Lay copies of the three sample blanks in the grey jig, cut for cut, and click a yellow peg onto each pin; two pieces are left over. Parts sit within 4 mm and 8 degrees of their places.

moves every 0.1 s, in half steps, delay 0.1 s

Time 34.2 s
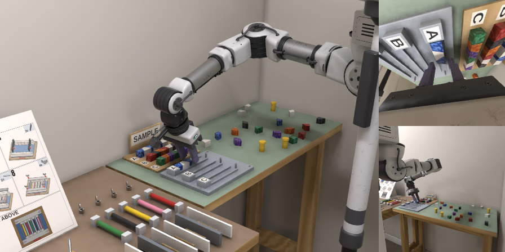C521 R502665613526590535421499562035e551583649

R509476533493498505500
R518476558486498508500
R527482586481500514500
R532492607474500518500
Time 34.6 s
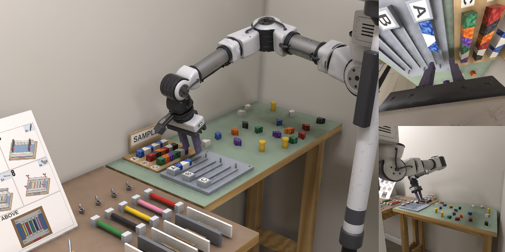C521 R504660622521594528421499561035e559579656

R535502618470498520500
R537508619470498520500
R533512605476498519500
R526514585481500514500
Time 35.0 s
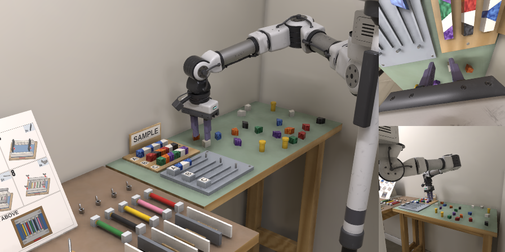C521 R512660646506599508421500561035e587580673

R516512557488500509500
R509510533493500505500
R504508514
hold
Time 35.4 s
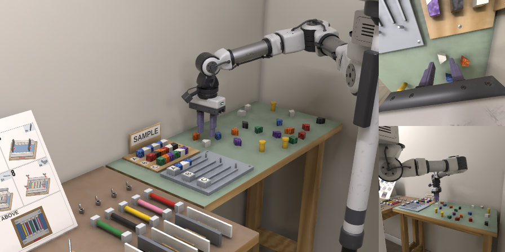C521 R515662657500600500420500560035e601585677

hold
R500502500
hold
hold
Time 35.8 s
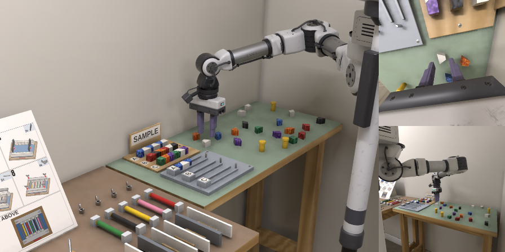C521 R515663657500600500420500560035e601585677

hold
R500510500
R499522502
R501532503
R501534503500502500479
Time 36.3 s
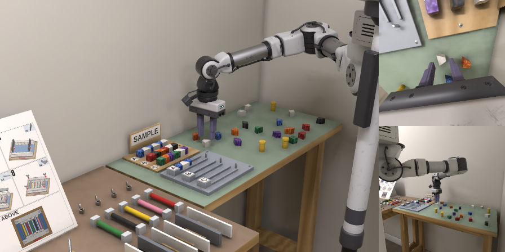C521 R515665657500600500420500560035e601586677

R500524500
R498512499
R500504500
hold
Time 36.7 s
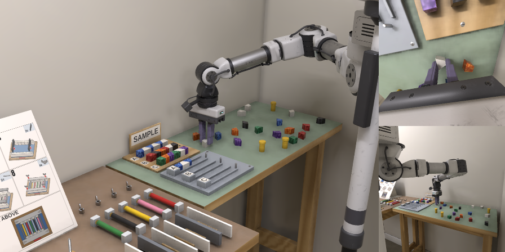C521 R515670658500600500421500561019e600589677

hold
R500502500500500500494
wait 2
R500494500
R501484498
R500468496
R498458487
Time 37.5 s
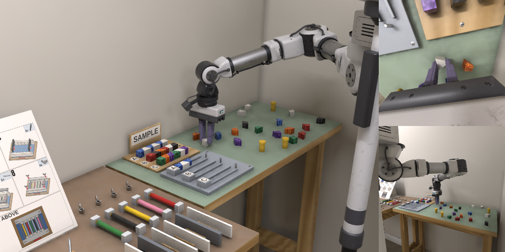C521 R515670658500600500421500561019e600588677

R492456470498500499500
R488458448497502496500
R482470421496502495500
R478484400494502494500
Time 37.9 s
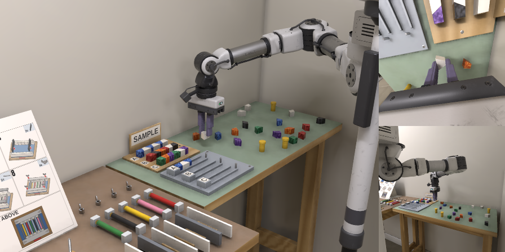C521 R513660651501600499421501562019e598584676

R475496390495502493500
R475504390495504493500
R478510403496504495500
R482512421496502495500
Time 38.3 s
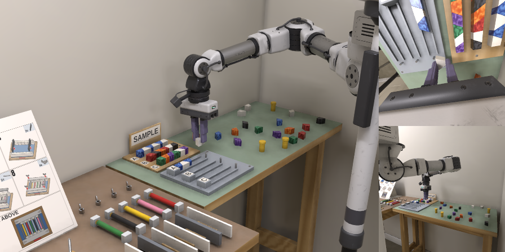C521 R509658632505600496422507563019e585583672

R489512446
R492510468
hold
R499502497
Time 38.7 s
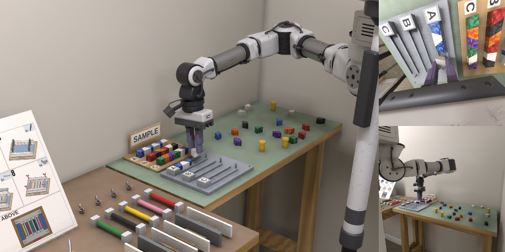C521 R506661618508599494423510564019e576585669

hold
hold
hold
R500506500498500499500
R499514502
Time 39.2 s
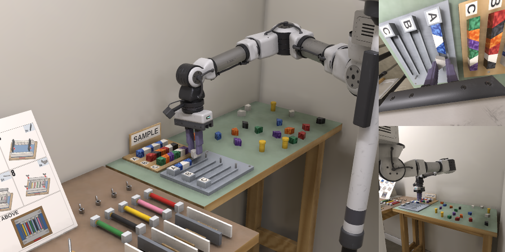C521 R506661617508599494423510563019e576586668

R499518502497502496500
R499518502496502495500
R499516502497500496500
R497514501
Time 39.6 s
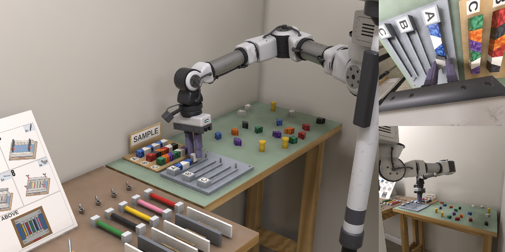C521 R505665617511599491424514564019e575588668

R495508502502500501500
R494504503503500504500
R493506501508500511500
R495508497512500516500
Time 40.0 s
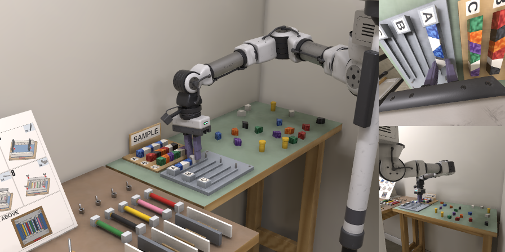C521 R505666617509599492424512564019e575589668

R497504496513500514500
R499504497509500509500
R501502498504500505500
R501500498501500503500
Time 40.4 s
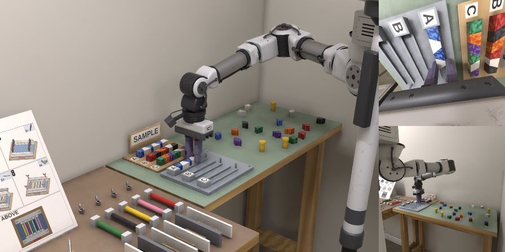C521 R504667616501600500423500564019e575587668

hold
hold
R500500500500500500516
hold
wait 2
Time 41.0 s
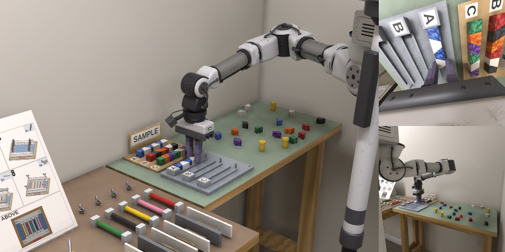C521 R504667616500600500423500564019e575587668

hold
hold
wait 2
R500494500
R500488500
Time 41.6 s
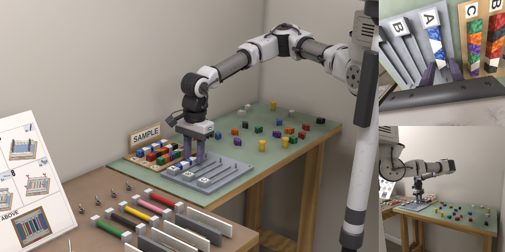C521 R504667616500600500423500564035e575587668

R503480504e509498505
R509474509500498500500
R524472527500494500500
R540474547500492500500
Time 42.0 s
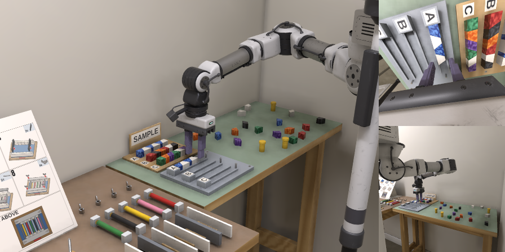C521 R506662618500600500422500563035e577586669

R559480572500488500500
R574488589501484498500
R584494600501480498500
R588498604498480499500
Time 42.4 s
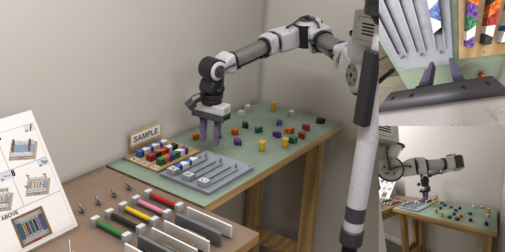C521 R517659631499600501418499557035e594582675

R591500608498480499500
R591502608501480498500
R590502605501480498500
R590500605501480498500e610502488
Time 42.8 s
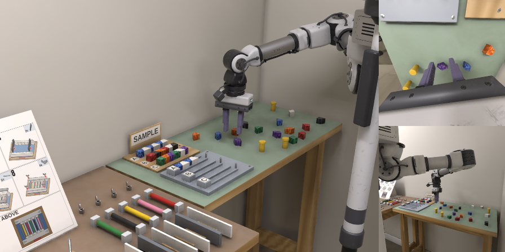C521 R538659656499600500409499542035e621580678

R589500607500480500500
R589500607498480499500
R589500607499480497500
R589502607501480498500
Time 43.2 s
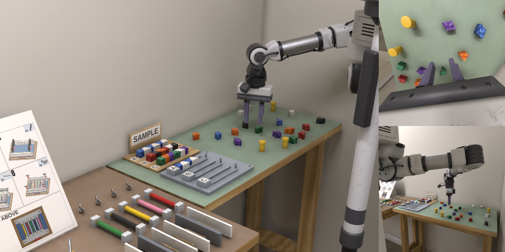C521 R554659676499600499405499530035e643580675

R588506604501480498500
R586510601500480500500
R575512588500484500500
R559512570501488498500
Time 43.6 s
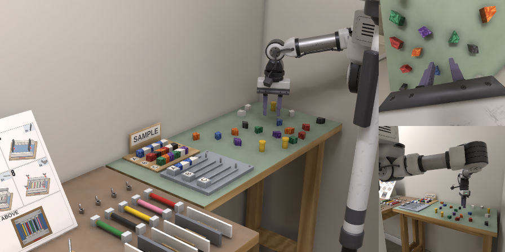C521 R575660701500600499401500514035e656581670

R538512547503490499500
R521510528
R509508512
hold
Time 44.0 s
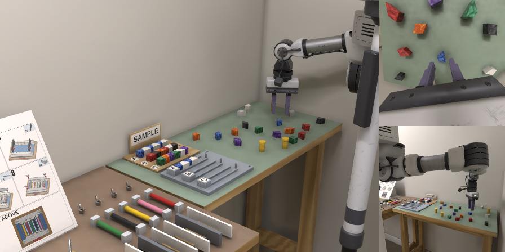C521 R582662710500600500400500509035e660583668

hold
hold
hold
R500512500
R498524499
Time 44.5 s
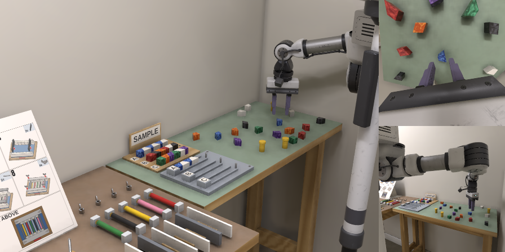C521 R582663710500600500400500509035e660583668

R498532499
R500532500500500500479
R500524500
R500514500
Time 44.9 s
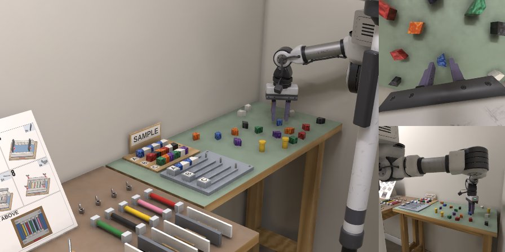C521 R582670709500600500400500509035e660586668

hold
R500502500
hold
R500502500500500500494
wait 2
R500492500
R500482500
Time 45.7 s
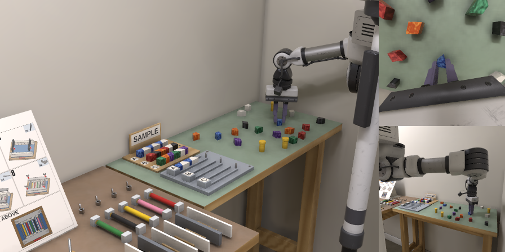C521 R582670710500600500400500509019e660587669

R497468496
R491460491500502500500
R478456474498506499500
R461458455498508499500
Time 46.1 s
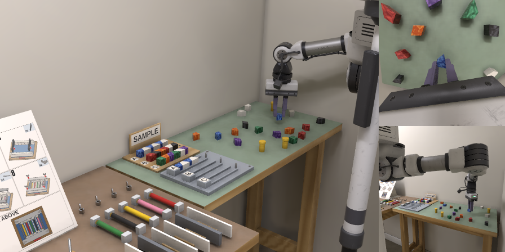C521 R581663708500600500401500510019e660584668

R444470432499512497500
R429482417497516496500
R420492405497518498500
R416498400497520498500
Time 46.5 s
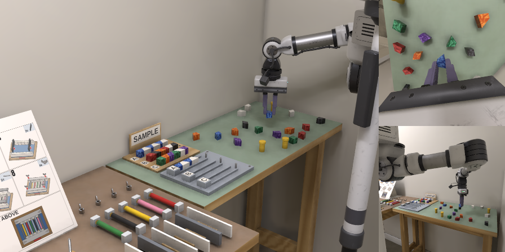C521 R568658693502600499402502520019e654579670

R415500398499520497500
R415500398499520497500e420506524
R417500399497520498500e413506520
R417500399497520498500e406504516
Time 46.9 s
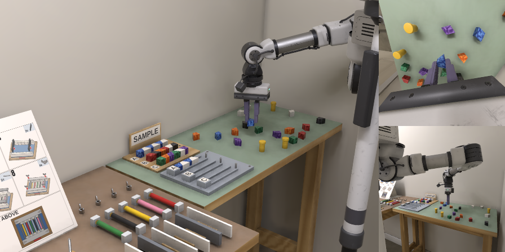C521 R551658671504600498406504534019e639578675

R415500398499520497500e399502512
R414500399499520497500
R414500399499520497500
R416502400498520499500
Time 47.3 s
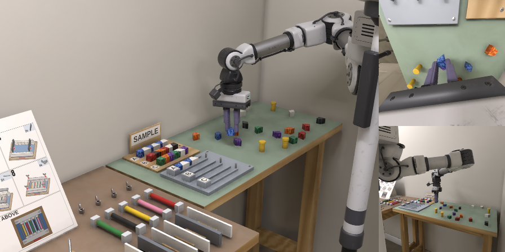C521 R533658650506600496412507547019e617579678

R416504400498520499500
R421506403499520497500
R432510416499516497500
R443512434498512499500
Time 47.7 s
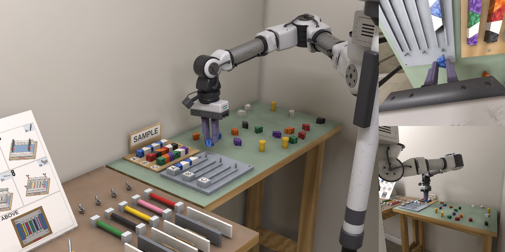C521 R516659629508600494420510559019e592580675

R463510456498508499500
R480508475500506500500
R491506491
hold
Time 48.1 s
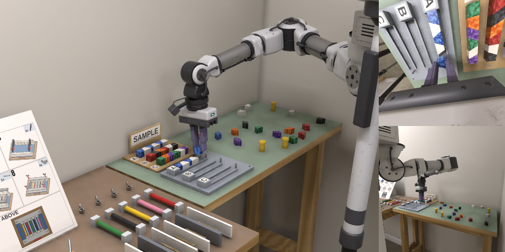C521 R509661621508599493424510564019e580582670

R500502500
hold
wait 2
R500506500501500498500
R499512502502500497500
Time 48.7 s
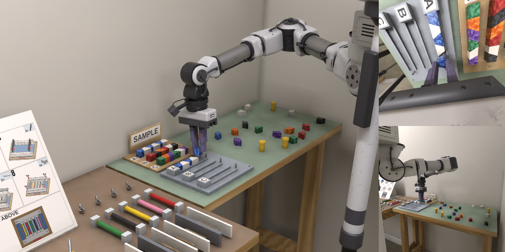C521 R509661621508599493424510564019e580583670

R499518502501500494500
R499520502498500495500
R498516499
R498512499
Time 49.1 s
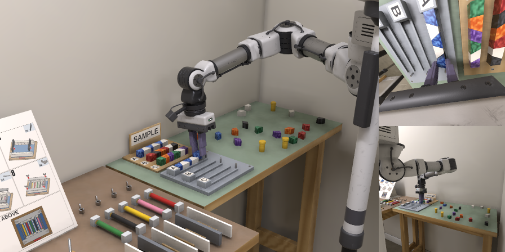C521 R508665621512599493424513564019e578585669

R495506502
R494504503503500502500
R494506499509500509500
R497506498512500516500
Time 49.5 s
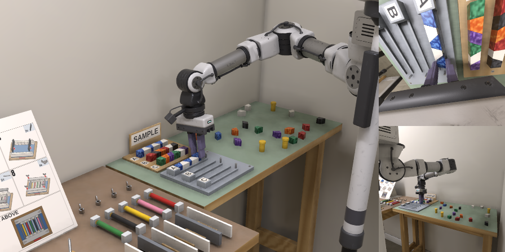C521 R508666621511599495424512564019e577586669

R497506496512500516500
R499504497509500509500
R499502497504500505500
hold
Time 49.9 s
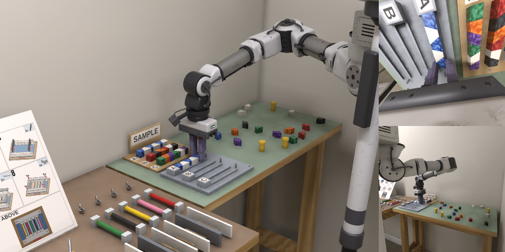C521 R507667620502600502423500564019e578583669

hold
R501500498500500500516
hold
hold
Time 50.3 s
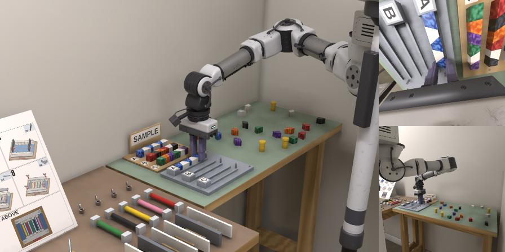C521 R507667620501600503423499564019e578583669

R498500499
hold
hold
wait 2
R500494500
